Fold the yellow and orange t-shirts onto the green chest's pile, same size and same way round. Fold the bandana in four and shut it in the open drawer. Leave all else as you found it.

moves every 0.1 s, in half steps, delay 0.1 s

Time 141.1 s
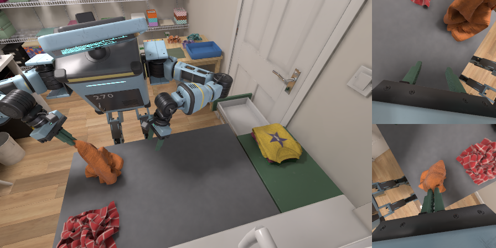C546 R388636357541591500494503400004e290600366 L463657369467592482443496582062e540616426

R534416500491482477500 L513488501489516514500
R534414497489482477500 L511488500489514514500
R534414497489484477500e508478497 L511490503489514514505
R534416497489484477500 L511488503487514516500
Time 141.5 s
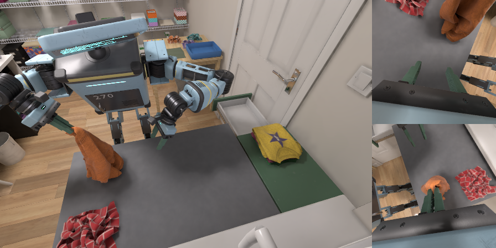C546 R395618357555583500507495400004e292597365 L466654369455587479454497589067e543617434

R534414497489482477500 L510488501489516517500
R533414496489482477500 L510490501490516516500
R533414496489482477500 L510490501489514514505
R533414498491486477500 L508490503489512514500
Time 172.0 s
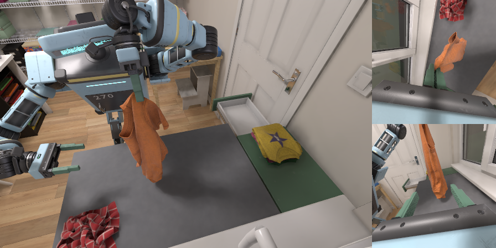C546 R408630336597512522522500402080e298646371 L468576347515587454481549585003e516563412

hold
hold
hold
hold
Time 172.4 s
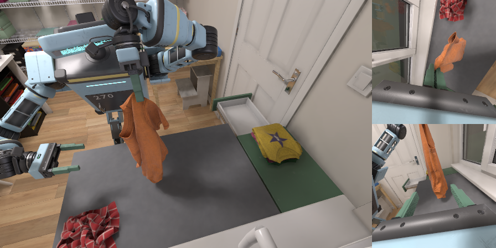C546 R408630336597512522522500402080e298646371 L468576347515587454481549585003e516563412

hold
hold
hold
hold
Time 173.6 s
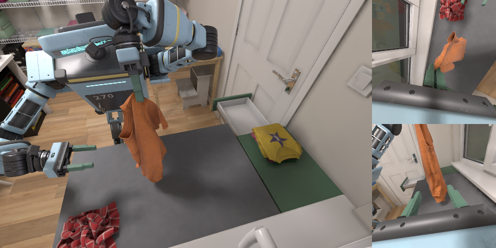C546 R421630336596517522522500403057e305645365 L468576347515587454481549585003e516563412

R571500502499500507500
R545500503
R517500500500502503500
hold
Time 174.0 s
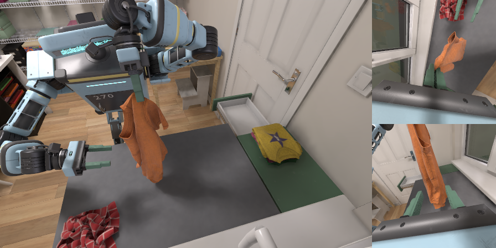C546 R433630337595521522523500403055e316643359 L468576347515587454481549585003e516563412

hold
hold
hold
hold
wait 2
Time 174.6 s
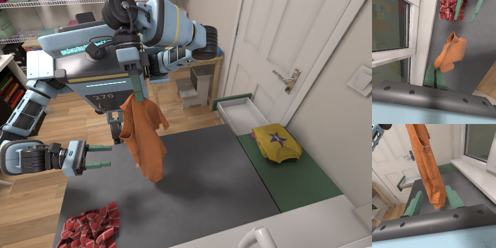C546 R433630337595522521522500402055e316643359 L468576347515587454481549585003e516563412

hold
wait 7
R517490503500500500495
R537480505500500500490
R548482508
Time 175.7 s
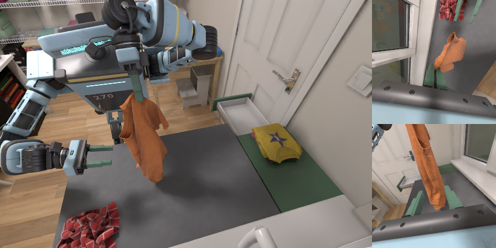C546 R435629337595522521522500402045e317642359 L468576347515587454481549585003e516563412

R550490510
R548496511
R548502511
R547510510
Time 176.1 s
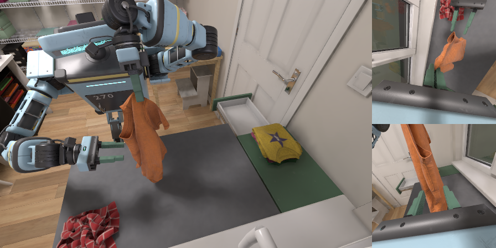C546 R446627339595522522522500402045e325640356 L468576347515587454481549585003e516563412

R544512510e533500496
R527508507e520498497
R510502501e507498499
hold
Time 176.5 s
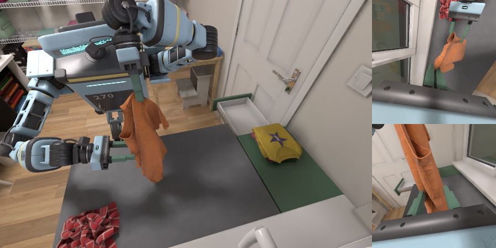C546 R453629341595522521522500402045e332640354 L468576347515587454481549585003e516563412

hold
L500498500
hold
hold
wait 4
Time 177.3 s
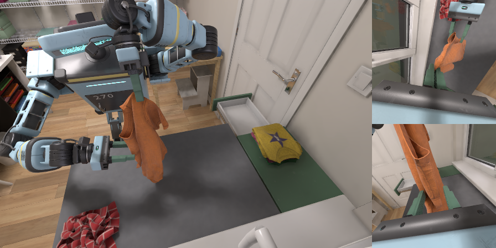C546 R453629341595522521522500402045e332640354 L468576347515587454481549585003e516563412

R500500500501500499476
hold
hold
R500500500
R500500500500500500490
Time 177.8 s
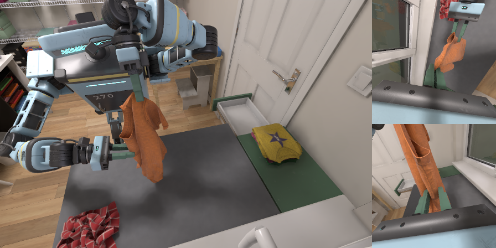C546 R453629341595521521522500402021e332640355 L468576347515587454481549585003e516563412

R500500500500500500490
R500500500500500500494
R500500500500500500494
hold
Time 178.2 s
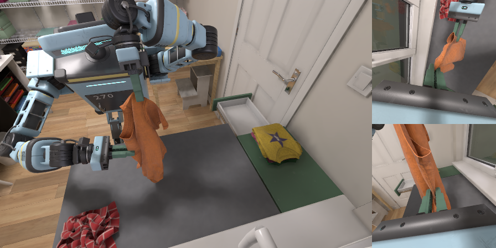C546 R453629341595521521522500402003e332640355 L468576347515587454481549585003e516563412

hold
hold
hold
hold
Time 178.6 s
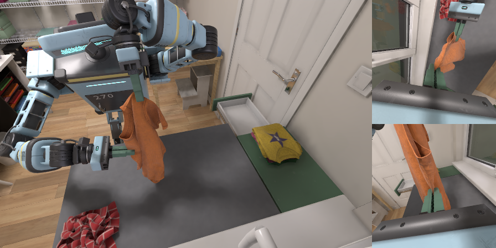C546 R453629341595521521522500402003e332640355 L468576347515587454481549585003e516563412

hold
hold
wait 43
R489494494492500511500 L508502494503500500500
R474486489486500523500 L518504490
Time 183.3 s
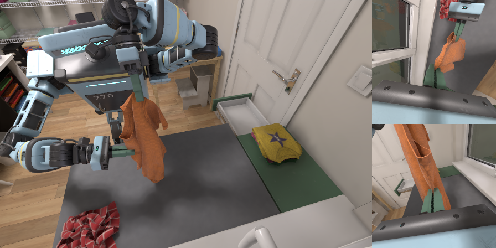C546 R453629341595521521522500402003e332640355 L468576347515587454481549585003e516563412

R470480485483502528500 L523506489
R470480485485502530500 L521506490501498501500e506502506
R470478485485502530500 L518506490
R470476485483502528500 L516506490503500500500
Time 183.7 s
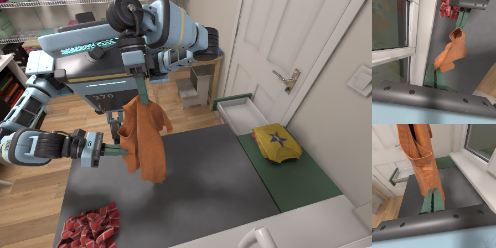C546 R447625337588544517522493403003e328624350 L473577345515588456480547586003e517564412

R469474483483504528500 L516508490
R469472483483504528500 L516510490
R469470483483504528500 L516512493501500501500
R467466482483506528500 L516512493
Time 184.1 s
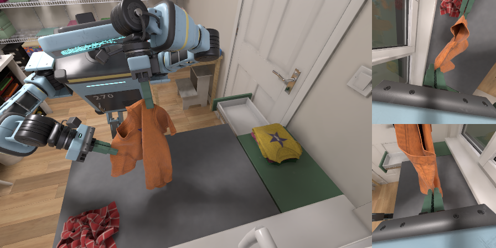C546 R441620334579561509522486403003e328614349 L476579343515589457480546587003e518565412

R467464482482506527500e500428503 L514514491501500501500
R469462483483506526500e504432504 L511514491501500501500
R470460485483506526500 L510514493501502501500
R474462486483508528500 L513516493
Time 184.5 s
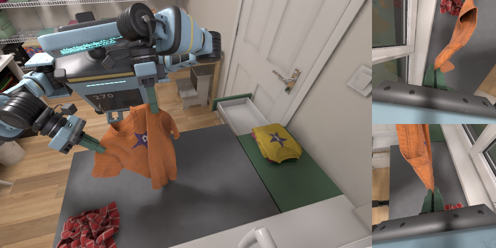C546 R433611330564577496521477405003e329597349 L479582341514590458480544588003e520568412

R482458487483508528500 L513512493500500503500
R487460490485508527500 L511512491503500503500
R490458490483510526500 L511510491
R493458490483512526500 L508512491501502501500
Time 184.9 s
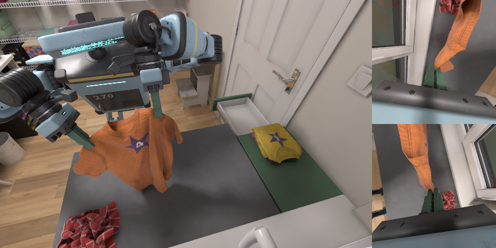C546 R429602327546587482521470407003e335584352 L482585339512591459480542588003e521570412

R496458490483510526500 L508512491500502503500
R497458489483510526500 L511510491501500504500
R499458490482510527500 L511508491
R499460490483510526500 L508508491501500501500
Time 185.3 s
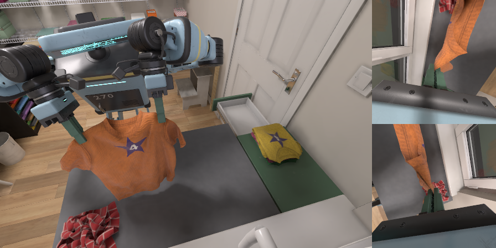C546 R428593325527591468520462410003e345572356 L484588337510591460479541589003e522572412

R500474494490508516500 L504506496501502501500
R500490497
L499500499
hold
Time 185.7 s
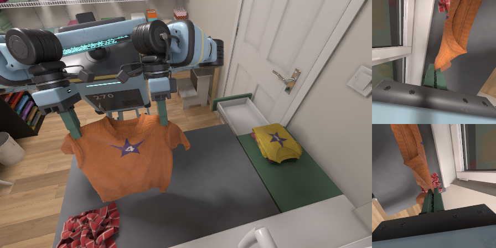C546 R428588324517591461520459411003e349568358 L485589336509592461480540589003e523572411

hold
hold
L501500501
hold
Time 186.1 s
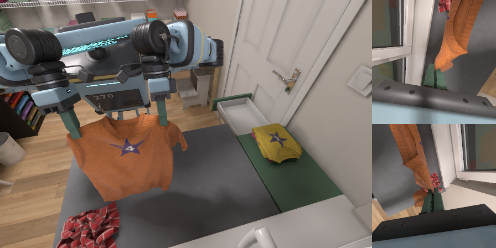C546 R428588324517591461520458411003e349568358 L484589336509592461480540589003e522572411

hold
hold
hold
hold
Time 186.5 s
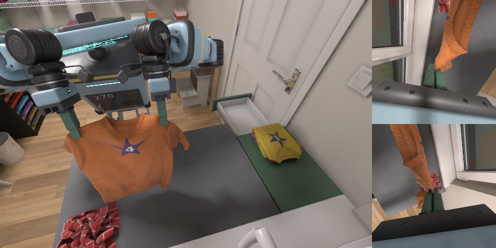C546 R428588324517591461520458411003e349568358 L485589336509592461480540589003e523572411

hold
hold
hold
hold
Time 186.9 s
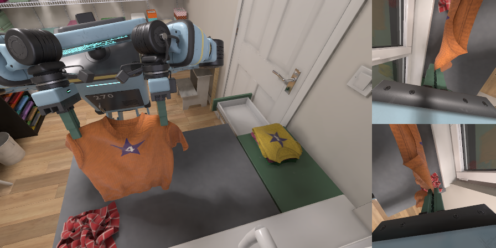C546 R428589324517591461520459411003e349568358 L485589336509592461480540589003e523572411

hold
hold
hold
hold
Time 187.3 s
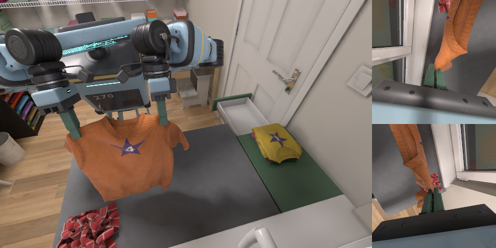C546 R428589324517591461520459411003e349568358 L485589336509592461480540589003e523572411

hold
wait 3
R503500503510510501500 L506500486501510499500
R506502508517520503500 L513500470503518497500
R509502511520524503500 L515500462504522499500
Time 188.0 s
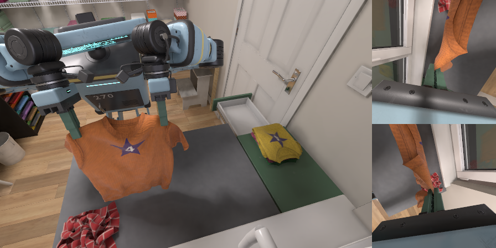C546 R428588324516592464518461410003e350568358 L485588335508592461482540590003e522573411

R509502511520524503500 L513500462504524499500
R507502513521524504500 L508500463503524497500
R509502514520524503500 L508500466503524497500e483496483
R510502516520524500500 L508502466503522497500
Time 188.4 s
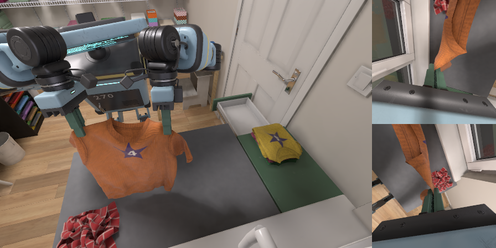C546 R430589326508597476502476403003e358567360 L488589327503593463499537593003e519574407

R513502515521524498500 L507500467503522497500
R513502515521524498500e530496513 L505502466504524496500
R513502515521524498500e527490515 L504500467504524496500
R513500518520524497500 L503500469501522496500
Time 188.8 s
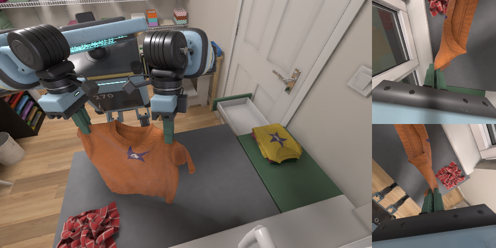C546 R432589330505599490484491402003e365567362 L489589320499594466516534593003e514574402

R513500518520524497500 L500500472501522496500
R514502520520524494500 L498502473501524496500
R517502520518524493500 L500502475503524494500
R518502521518524493500 L500500475503524494500
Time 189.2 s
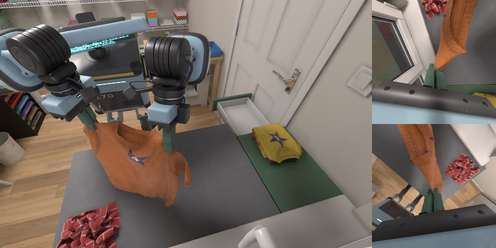C546 R435589334507600504466506406003e369567364 L490589314496595468533531589003e508574397

R517500523521524493500 L497500477501524496500
R519500524520524491500 L494500480501524496500
R519500524518524490500 L491502483503522494500
R520502525518524490500 L489500486503522494500
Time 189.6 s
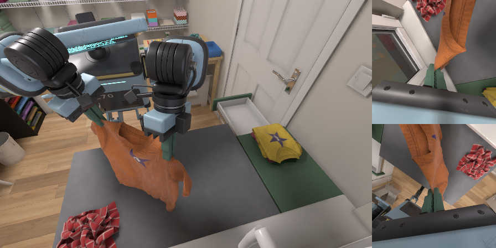C546 R440590339516597517449523417003e369570363 L489590309493596472551528581003e498573391

R519502527518524487500 L487500487500524494500
R520500528517524486500 L489500489500524494500
R520500528515524487500 L490502490501524496500
R523500528515524487500 L490500490501524496500
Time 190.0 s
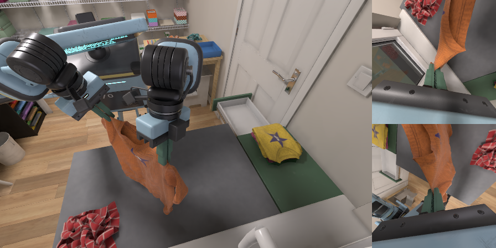C546 R444590345528592526438538431003e364573359 L486590306492596474565525571003e490572388

R523500528517524486500 L490500493500524494500
R523502528515524484500 L486500497499524493500
R524500530514524483500 L484500499500524494500
R524500530511524483500 L483502503500524494500
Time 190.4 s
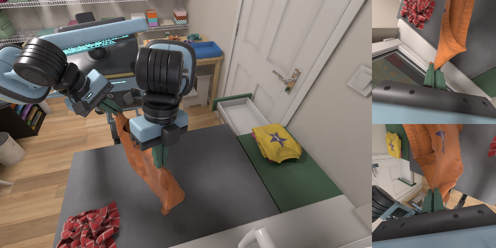C546 R448590350541587529432550446003e360575357 L484590305491597476577522560003e485572387

R523500531511524483500 L480502506500524494500
R526500531513524482500 L484502507500524494500
R526502531511524480500 L482500507500524494500
R523500528508524480500e473516490 L480502509500524494500
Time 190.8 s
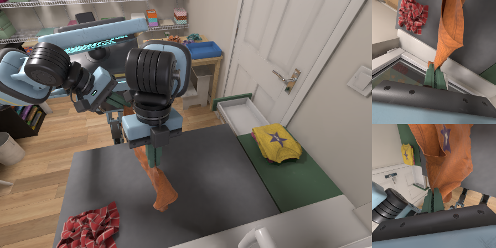C546 R454590357556578527431563464003e353578354 L480590306491597477587519545003e485572387

R524500527508524480500 L477502511499524496500
R527500530508522480500 L479502513500524497500e520498508
R526502528507522482500 L480502514500524497500
R516500518506514489500 L487500510500514497500
